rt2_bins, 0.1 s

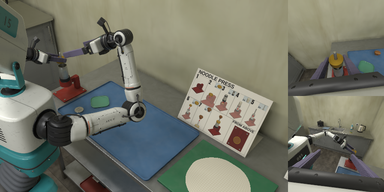R 387 -60 1282, -7 91 -40, 100 3 -9, 128. L 577 257 1055, 84 -15 -51, -17 -99 0, 59. Base. Camera -464 -866 1880, 70 39 -60, 48 -88 0

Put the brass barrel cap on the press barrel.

0 128 128 128 128 128 128 0 128 128 122 128 128 128 159 128 128 128
